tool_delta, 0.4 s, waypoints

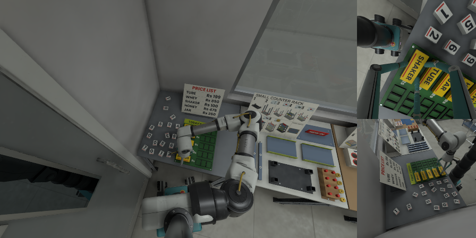R 32 1117 273, 0 100 3, 24 -3 97, 49, tips 0 -34 200, 25 17 199, -25 16 199. Base. Camera 1154, 0 89 46, 100 0 0

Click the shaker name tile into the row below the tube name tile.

R500499507500500500503t500498499i501501500m500501500 B500500500
